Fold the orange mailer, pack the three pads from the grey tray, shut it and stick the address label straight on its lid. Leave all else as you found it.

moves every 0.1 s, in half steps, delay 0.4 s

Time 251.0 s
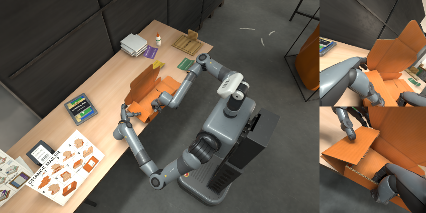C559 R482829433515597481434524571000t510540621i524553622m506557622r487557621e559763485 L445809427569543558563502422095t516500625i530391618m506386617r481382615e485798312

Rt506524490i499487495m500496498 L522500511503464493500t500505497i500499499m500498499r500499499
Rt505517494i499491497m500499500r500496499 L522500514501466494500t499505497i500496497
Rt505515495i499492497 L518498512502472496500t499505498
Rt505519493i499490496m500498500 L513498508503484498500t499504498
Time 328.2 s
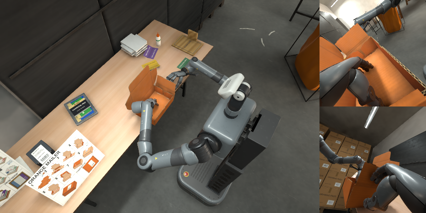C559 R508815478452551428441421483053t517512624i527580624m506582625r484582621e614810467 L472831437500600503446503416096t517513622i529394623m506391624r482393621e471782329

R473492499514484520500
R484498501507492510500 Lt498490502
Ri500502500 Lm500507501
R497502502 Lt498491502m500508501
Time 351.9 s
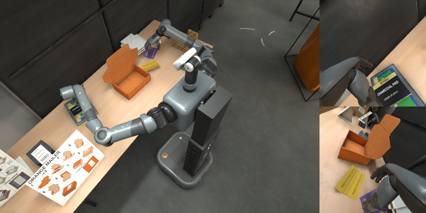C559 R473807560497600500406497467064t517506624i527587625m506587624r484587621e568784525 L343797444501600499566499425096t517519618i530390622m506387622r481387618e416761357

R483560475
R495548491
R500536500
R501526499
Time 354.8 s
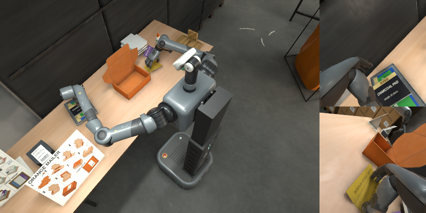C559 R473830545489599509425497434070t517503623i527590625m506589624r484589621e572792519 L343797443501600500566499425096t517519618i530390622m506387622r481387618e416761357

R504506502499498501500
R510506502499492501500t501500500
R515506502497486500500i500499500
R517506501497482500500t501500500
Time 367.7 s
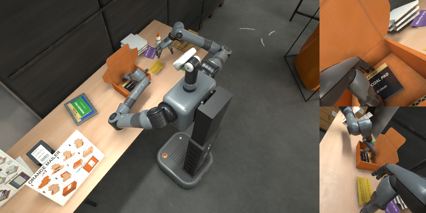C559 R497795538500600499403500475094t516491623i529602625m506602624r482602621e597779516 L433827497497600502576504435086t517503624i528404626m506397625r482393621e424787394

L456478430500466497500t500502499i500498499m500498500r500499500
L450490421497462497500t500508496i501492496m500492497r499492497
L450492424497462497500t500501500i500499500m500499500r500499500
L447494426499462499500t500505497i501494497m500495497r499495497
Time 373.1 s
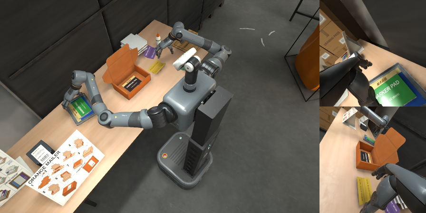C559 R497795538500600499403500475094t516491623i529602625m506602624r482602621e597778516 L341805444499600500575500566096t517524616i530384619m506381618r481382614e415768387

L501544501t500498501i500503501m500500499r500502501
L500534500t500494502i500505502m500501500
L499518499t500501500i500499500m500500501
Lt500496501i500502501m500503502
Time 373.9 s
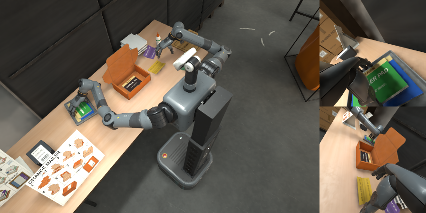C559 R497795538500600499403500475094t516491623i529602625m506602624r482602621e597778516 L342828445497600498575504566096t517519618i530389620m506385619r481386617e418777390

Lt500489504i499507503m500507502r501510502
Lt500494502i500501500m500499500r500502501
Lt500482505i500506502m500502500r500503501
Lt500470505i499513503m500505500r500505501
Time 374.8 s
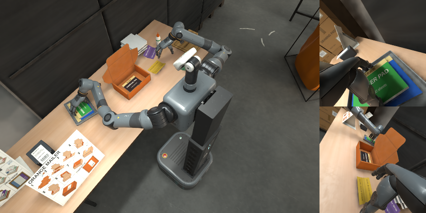C559 R497795538500600499403500475094t516491623i529602625m506602624r482602621e597778516 L342827446497600498575503566096t516514622i529394624m506394624r482395621e418777390

hold
L500504500
L500496500i499517504r500505501
L500484500e493486495
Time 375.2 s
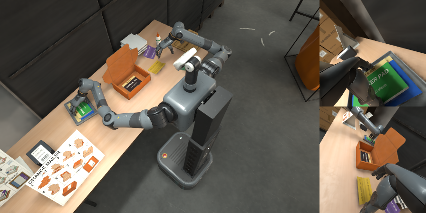C559 R497795538500600499403500475094t516491623i529602625m506602624r482602621e597778516 L342827446497600499575503566096t516513622i529395624m506395625r482395621e418777390

L500468500500500497500
L509452498502506496500
L526440496503514495500
L544442492503522497500
L563458492501530499500t503466505i499516504m500506500r500505501
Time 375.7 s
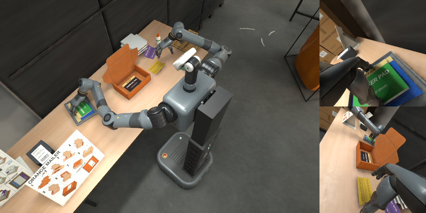C559 R497796538500600499403500475094t516491623i529602625m506602624r482602621e597779516 L342826446497600498575504566096t516514622i529396624m506396625r482396621e417776389

L573474491500536497500
L576480491500538497500
L576482491499538499500e508490431
L577482493499538499500e509484435
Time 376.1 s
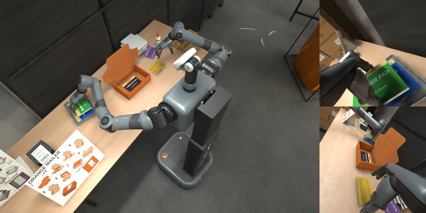C559 R497795538500600499403500475094t516491623i529602625m506602624r482602621e597779517 L347815445499600500581501559096t516514622i529396624m506396625r482396621e416774381

L575482494500538497500
L577484496500538497500
L578484503500538500500
L580486511500538500500
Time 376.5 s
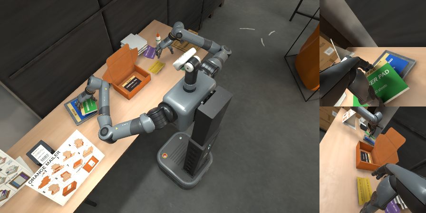C559 R497795538500600499403500475094t516491623i529602625m506602624r482602621e597778517 L363810443499600500594501534096t516513622i529396624m506396625r482396621e417773365

L581486524499538499500
L583490536499538499500
L582492550500536497500e493504519
L579496564500532497500e488512540
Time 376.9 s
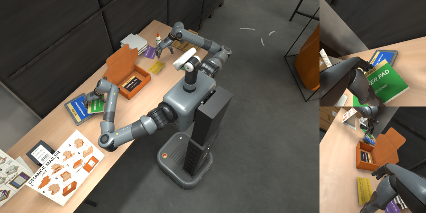C559 R497795538500600499403500475094t516491623i529602625m506602624r482602621e597778516 L378807442499600500599501510096t516513622i529396624m506396625r482396621e419770353

L575500575500528500500e487522560
L569502583500526500500
L566502586501524499500
L563502586501524499500
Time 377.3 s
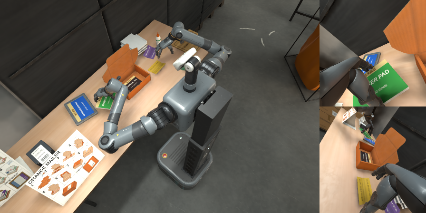C559 R497795538500600499403500475094t516491623i529602625m506602624r482602621e597778516 L395804447499600500598501482096t516513622i529396624m506396625r482396621e420770353

L565504584500524500500
L564504583500522500500t503466505i499517504r499506501e501508582
L561502583501522499500i499517504r499506501e504504577
L558502580501522499500i499517504r499506501e509500576
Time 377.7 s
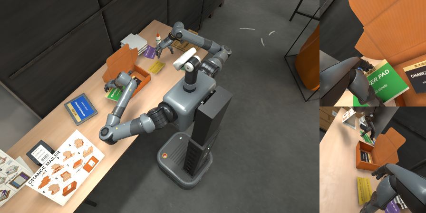C559 R497795538500600500403500475094t516491623i529602625m506602624r482602621e597778516 L413804466500600500591500460096t516513622i529396624m506396625r482396621e417775368

L552502566501518499500i499518504r499506501
L540500550503514500500i499518504r499506501
L524500530501510501500i499518504r499506501
L509498510t501467505i499518504r499506502
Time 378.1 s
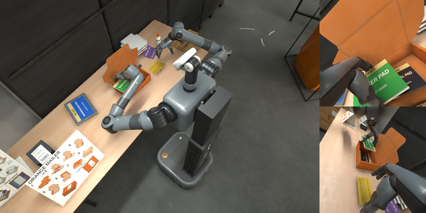C559 R497795538500600499403500475094t516491623i529602625m506602624r482602621e597778516 L425805482500600500584500446096t517513622i529396624m506396625r482396621e418778386

L501498501i499519504r499507502
L500498500501500499500i499519505r499507502
Li499519505r499506501
L499510501501500501500t500467505i499519505r499506501
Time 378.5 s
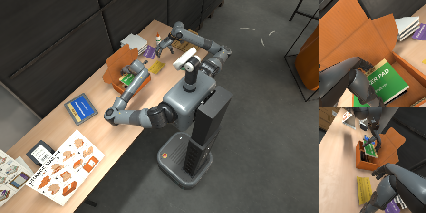C559 R497795538500600499403500475094t516491623i529602625m506602624r482602621e597778516 L435806496499600500576500435096t518513622i529395624m506395625r482395621e420778397

L495526507504500504500i499519505r499506501
L495546507504498504500i500518504r499506501
L497564505i500518504r499506501
L500570503501500501500i500517504r499506502
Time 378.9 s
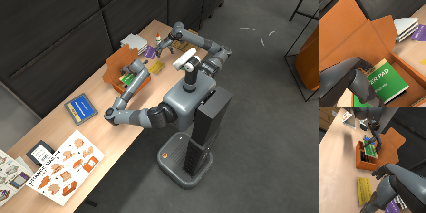C559 R497795538500600499403500475094t516491623i529602625m506602624r482602621e597778516 L436806496500600500576500435096t518512622i529395624m506395625r482395621e420778397

L500564500t502466505i500516504r499506501e508518490
L500550497i500516504r499506501e503512492
L500538497i500516504r499506501
L499524499t501484504i500508502m500503500r500503501
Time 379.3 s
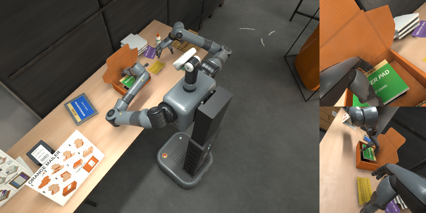C559 R497795538500600499403500475094t516491623i529602625m506602624r482602621e597778516 L435813498497600502577503436096t516514622i529396624m506396625r482396621e421782396

L500510500t500501500i500501500m500501500r500500501
Lt500501500i500499500m500499500r500499500
Lt500501499m500498500r500498500
Lt500501500i500498499m500497500r500498499
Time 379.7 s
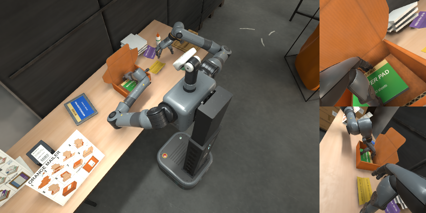C559 R497796538500600499403500475094t516491623i529602625m506602624r482602621e597779517 L435827498497600503576504436096t516513622i529396624m506396625r482396621e423785395

Lt500502499i500497499m500497499r500497499
Lt501507497i500502501m500501500r500496498
Lt501503498i500506502m500504500r500502501
Lt501500500i500499499m500498499r500499500
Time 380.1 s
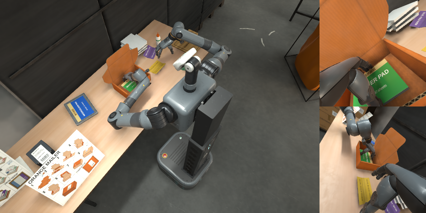C559 R497795538500600499403500475094t516491623i529602625m506602624r482602621e597779517 L435828498497600503577505436096t516517620i529394624m506395625r482394621e423786395

Lt501497501i501491496m500494498r500497499
Li501491495
Li500496497
Li500501500r500499499
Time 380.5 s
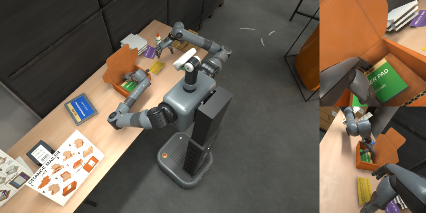C559 R497795538500600499403500475094t516491623i529602625m506602624r482602621e597779517 L435828498497600503577504436096t516522618i529394623m506394624r482391620e423786395

hold
Li500501501
Lt500500499
L500496500
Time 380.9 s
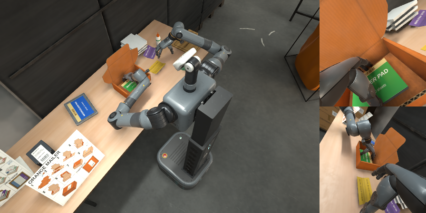C559 R497795538500600499403500475094t516491623i529602625m506602624r482602621e597779517 L435828498497600503576504436096t517519619i530387620m506389623r482389619e423786395

L500480500
L501460499
L501436499
L500420494m500499499r500499500
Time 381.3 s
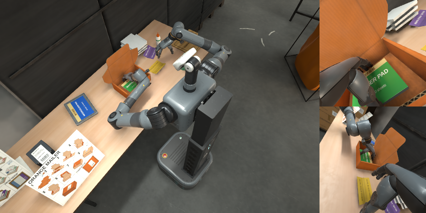C559 R497795538500600499403500475094t516491623i529602625m506602624r482602621e597779517 L435828498497600503576504436096t517518619i530389621m506388622r482388618e423786395

L487424474499494499500e482468489
L470438452499488499500t500502500i500498499m500498499r500498499
L453462432499482499500
L443486419499480499500t500502499i500498499m500498499r500498499
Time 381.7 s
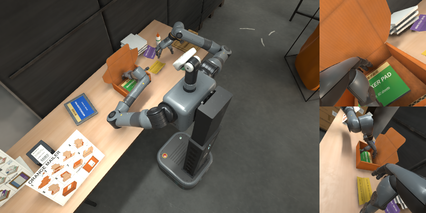C559 R497795538500600499403500475094t516491623i529602625m506602624r482602621e597779517 L435820498497600503576504436096t517518619i530389621m506388622r482388618e422784395

L441494416499480499500i500499499r500499499
L441494416499478499500i500499499m500499499r500499499e493484417
L439494417499478499500t500502499i500498499m500498499r500499499
L439494417499478499500t500503499i500498499m500498499r500498499
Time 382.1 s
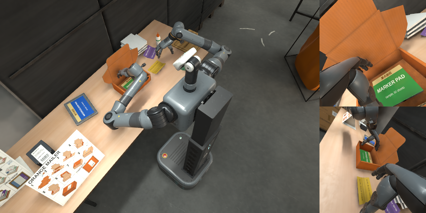C559 R497795538500600499403500475094t516491623i529602625m506602624r482602621e597779516 L431807491497600503580504440096t517519619i530388620m506387621r481387618e418779389

R500500500 L441494416499478499500t500502499i500498499m500498499r500498499
L439494417497478500500t500502499m500498498r500498499
L433494423497476500500i500499499r500498499
L427494431499472499500t500502500i500498499r500498499e510470448
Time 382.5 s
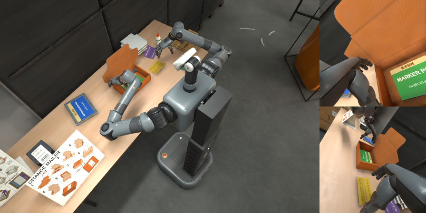C559 R497795538500600499403500475094t516491623i529602625m506602624r482602621e597778516 L416806470498600502590502456096t517521618i530386619m506385620r481385617e417776371

L421496442499468499500t500501500r500499499e506474465
L417498456500464500500i500499499m500499500e501484489
L417500470499462501500
L419500481499464501500t500501499
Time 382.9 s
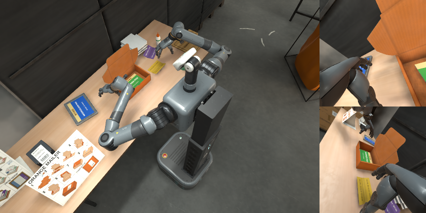C559 R497795538500600499403500475094t516491623i529602625m506602624r482602621e597778516 L404805455499600501595501469096t517523617i530384618m506383619r481383616e419771355

L421500493500464500500
L422502500500464500500
L425502506499464501500t500501500
L426502507499464501500
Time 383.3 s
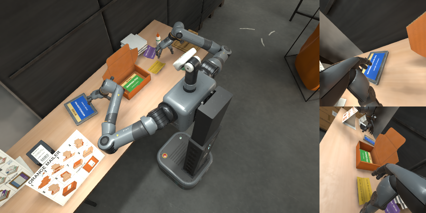C559 R497795538500600499403500475094t516491623i529602625m506602624r482602621e597779517 L385804443500600501600500497096t517524617i530383617m506382618r481382614e420768351

L426502507500464503500
L424502509500464503500
L426502507501466501500
L432502508501468501500
